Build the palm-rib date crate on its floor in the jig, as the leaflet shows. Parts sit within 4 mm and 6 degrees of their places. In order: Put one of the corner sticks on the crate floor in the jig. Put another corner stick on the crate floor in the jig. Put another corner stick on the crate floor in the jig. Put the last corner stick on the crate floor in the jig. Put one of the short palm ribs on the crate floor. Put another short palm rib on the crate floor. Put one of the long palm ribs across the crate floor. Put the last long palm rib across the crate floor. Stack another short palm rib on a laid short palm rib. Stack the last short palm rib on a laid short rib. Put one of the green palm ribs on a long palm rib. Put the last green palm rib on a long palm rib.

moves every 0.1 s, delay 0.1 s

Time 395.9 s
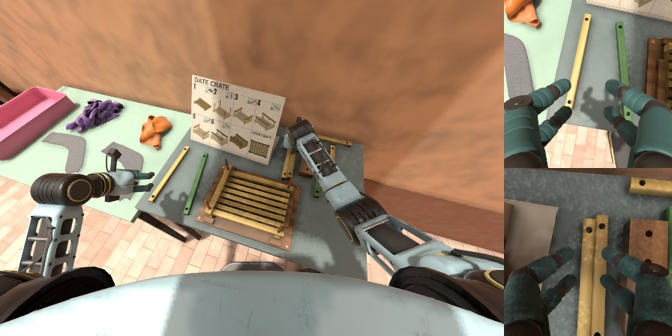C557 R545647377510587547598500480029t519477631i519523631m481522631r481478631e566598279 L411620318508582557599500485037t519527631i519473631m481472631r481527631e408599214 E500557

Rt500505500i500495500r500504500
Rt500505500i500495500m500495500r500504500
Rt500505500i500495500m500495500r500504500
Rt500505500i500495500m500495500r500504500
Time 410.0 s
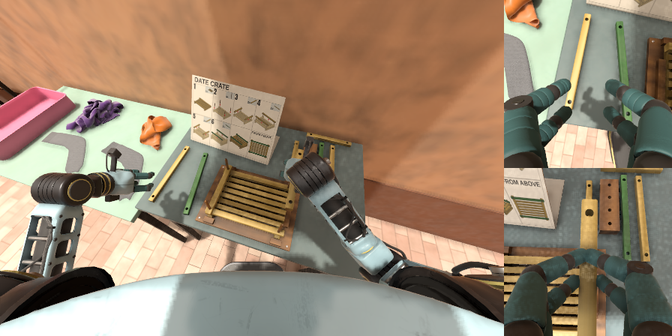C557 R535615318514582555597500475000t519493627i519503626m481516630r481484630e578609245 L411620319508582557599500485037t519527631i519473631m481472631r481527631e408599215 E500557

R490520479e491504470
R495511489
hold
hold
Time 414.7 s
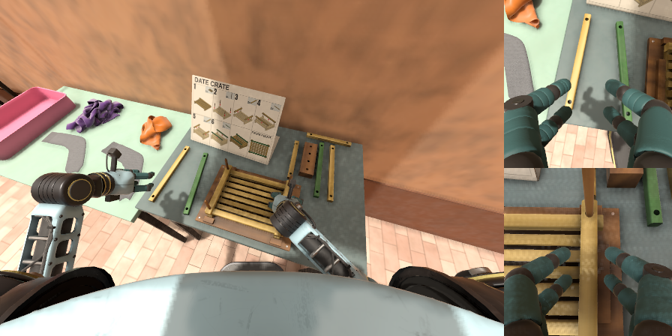C557 R532646311515583554596500473038t519473631i519527631m481528631r481473631e578609228 L411620319508582557599500485037t519527631i519473631m481472631r481527631e408599215 E500557

R499456502e493503511
R500447501e491503514
R500443498e488504517
R500446496e484504516
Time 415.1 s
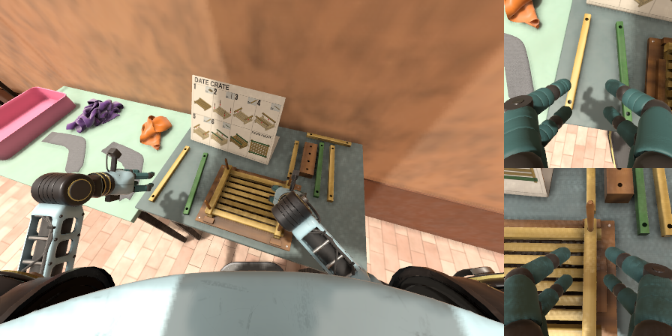C557 R532630312515583554596500473038t519473631i519527631m481527631r481473631e575610232 L411620319508582557599500485037t519527631i519473631m481472631r481527631e408599215 E500557

R499454494e479504510
R499465494e477503503
R500479495e482502500
R500490497
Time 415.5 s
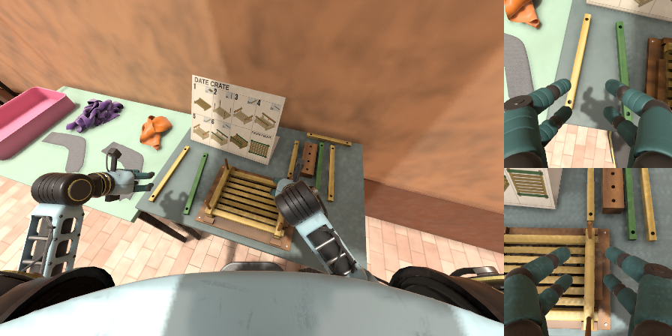C557 R531618310515583554596500474038t519473631i519527631m481527631r481473631e569612234 L411620319508582557599500485037t519527631i519473631m481472631r481527631e408599215 E500557

hold
hold
hold
hold
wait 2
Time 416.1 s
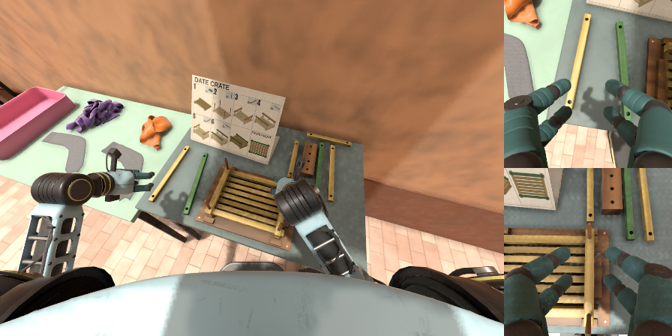C557 R531617310515583554596500473038t519473631i519527631m481527631r481473631e568612234 L411620319508582557599500485037t519527631i519473631m481472631r481527631e408599215 E500557

R502500499
hold
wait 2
R513503509t500501500i500499500r500501500
R526507520
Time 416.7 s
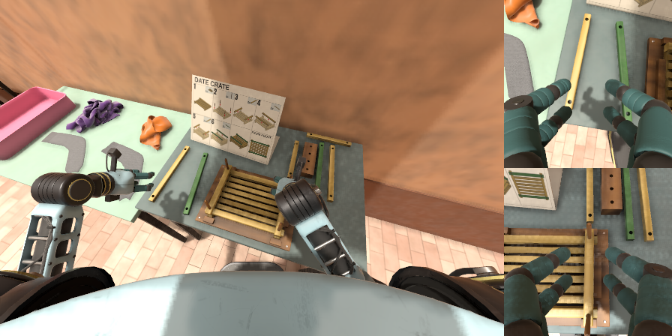C557 R532617311515583554596500473038t519473631i519527631m481527631r481473631e569612234 L411620319508582557599500485037t519527631i519473631m481472631r481527631e408599215 E500557

R542513531
R551516536501500500500e527495502
R558518539e530494503
R560518540502500500500e530493505
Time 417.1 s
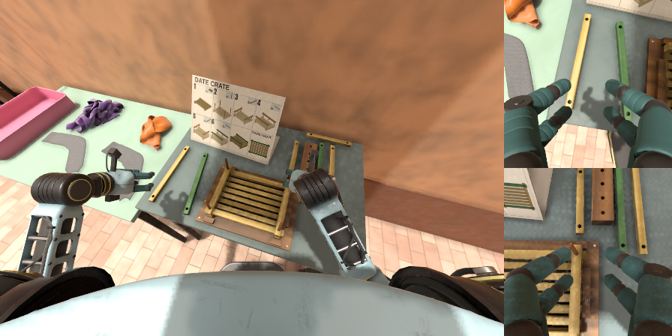C557 R546622322515583554596500473036t519474631i519526631m481527631r481474631e575611235 L411620319508582557599500485037t519527631i519473631m481472631r481527631e408599215 E500557

R561518540
R561518540
R561518540502500500500
R561518541e522492515
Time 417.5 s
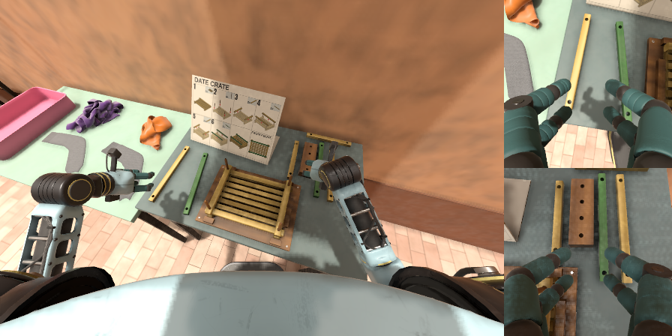C557 R565628335515583554596500474036t519474631i519526631m481527631r481474631e583608238 L411620319508582557599500485037t519527631i519473631m481472631r481527631e408599215 E500557

R561518540e521491518
R559517539502500499500e520490520
R551515533
R541511526
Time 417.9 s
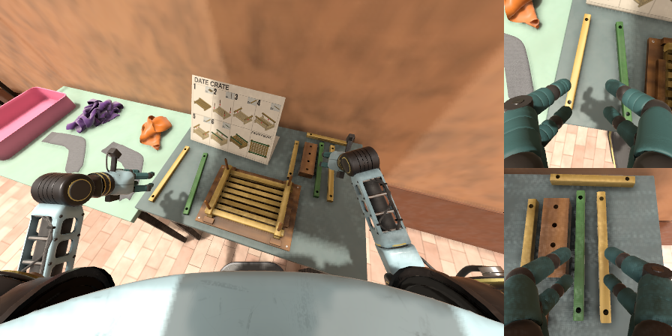C557 R583634348515582555596500474036t519474631i519526631m481527631r481474631e589606244 L411620319508582557599500485037t519527631i519473631m481472631r481527631e408599215 E500557

R526506516
hold
hold
R501500499
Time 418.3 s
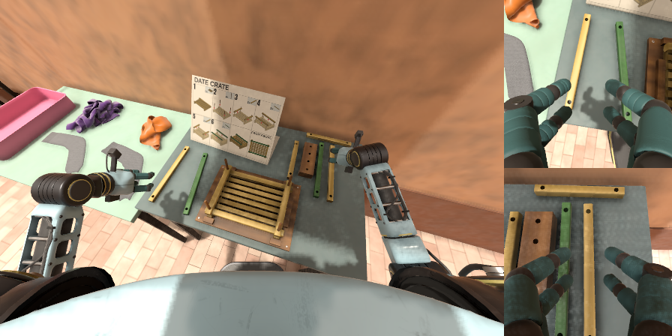C557 R590636353515581556596500474036t519474631i519526631m481527631r481474631e591605247 L411620319508582557599500485037t519527631i519473631m481472631r481527631e408599215 E500557

hold
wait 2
R501515504
R502530509
R503545512
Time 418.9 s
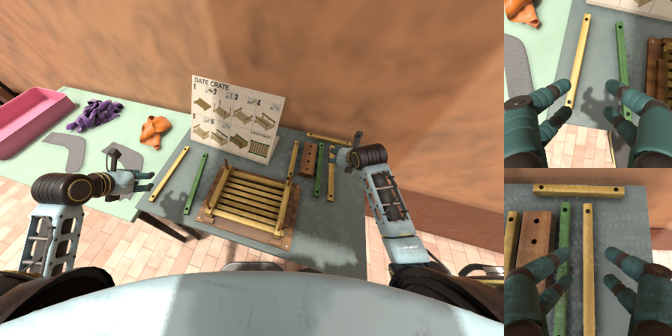C557 R590640354516581556596500474036t519474631i519526631m481527631r481474631e590605247 L411620319508582557599500485037t519527631i519473631m481472631r481527631e408599215 E500557

R504551513
R503549509
R502541505t500506500i500494500m500494500r500506500
R501526502t500512500i500488500m500488500r500512500
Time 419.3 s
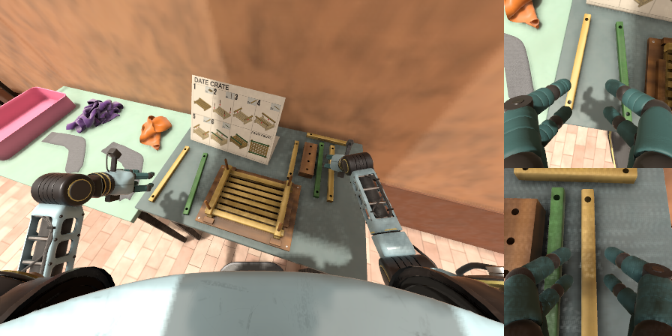C557 R591656357516581556596500474034t519475631i519525631m481526631r481475631e586606250 L411620319508582557599500485037t519527631i519473631m481472631r481527631e408599215 E500557

R501514500t500512500i500488500m500488500r500512500
Rt500503499i500495499m500495499r500504499
Rt500509496i500485494m500484494r500515494
Rt500516492i500474486m500472486r500527486
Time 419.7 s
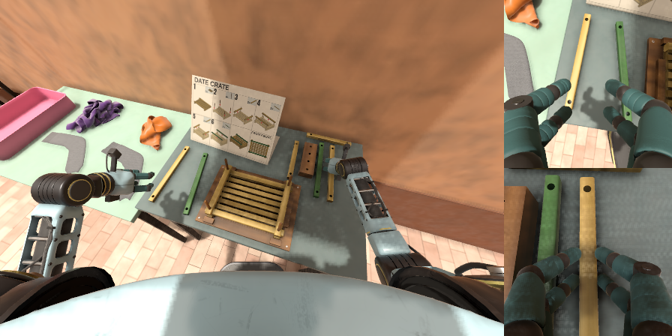C557 R592659358516581556596500474012t519486630i519513630m481517631r481483631e585606251 L411620319508582557599500485037t519527631i519473631m481472631r481527631e408599215 E500557

Rt500521489i500468480m500465479r500535479
Rt500514492i500478485
R500498499i500480487
R499489498t500513493e506498499
